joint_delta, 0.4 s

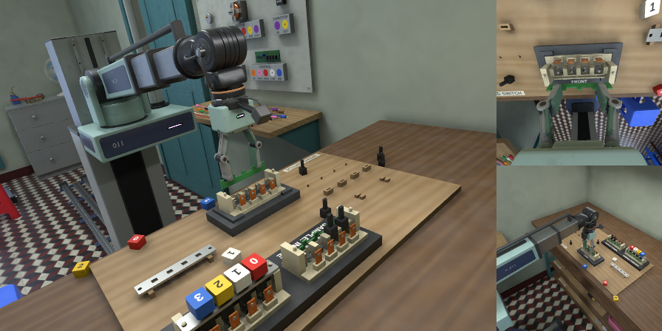R joints -1 96 95 95 0 -96 1, 697 15 102, 0 0 -100, 0 -100 0, 59. Torso joints 569. Base. Camera 1196 -319 352, -76 53 -38, 62 77 -15

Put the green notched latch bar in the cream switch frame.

R500491499499500509500494 B500500500
